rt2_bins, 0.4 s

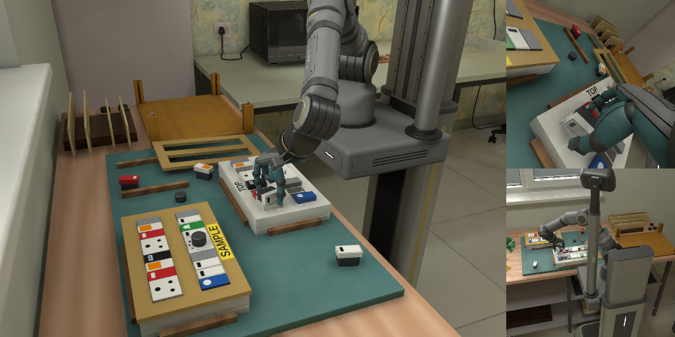R 399 266 882, 0 0 -100, 28 -96 0, 35, tips 13 7 105, 13 72 106, 6 36 60. Base. Camera 681 949 1321, -30 -83 -46, -94 34 0

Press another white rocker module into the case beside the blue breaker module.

0 128 128 132 128 128 128 144 128 128 128 128 128 128 128 128 129 128 128 128
